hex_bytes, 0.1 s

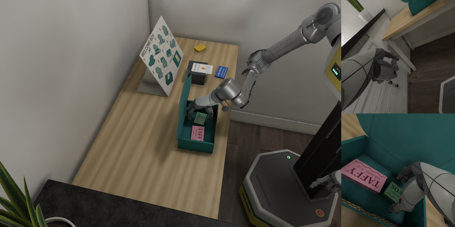R 147 986 837, 0 100 -1, -98 0 20, 82, tips 11 2 134, 25 100 135, 6 100 135, -11 100 131. L 649 1005 478, -8 100 -3, 98 9 18, 0, tips 27 -85 102, 31 -119 131, 5 -44 69, -11 -40 63. Base. Camera 1806, 0 75 66, 100 0 0

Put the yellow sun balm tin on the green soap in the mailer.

7A77FC6D8800800800361800800800800800800800800800800800800800800800800800800FFF800800800800800800800800800800800800800800800
